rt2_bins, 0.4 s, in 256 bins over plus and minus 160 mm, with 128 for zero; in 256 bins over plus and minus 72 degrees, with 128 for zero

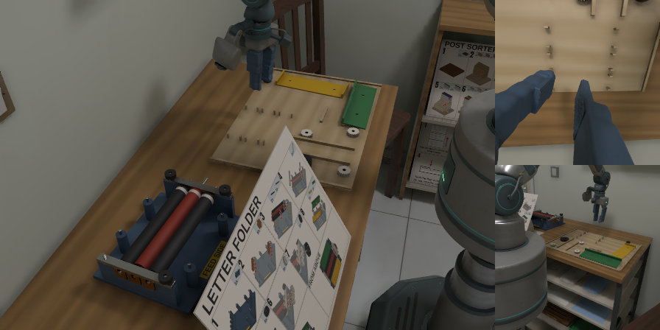R 665 -46 134, 2 6 -100, 26 96 6, 31. Base. Camera 268 998 816, 29 -70 -65, -93 -36 -3

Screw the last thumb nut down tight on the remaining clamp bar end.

0 134 103 125 128 128 128 167 128 128 128
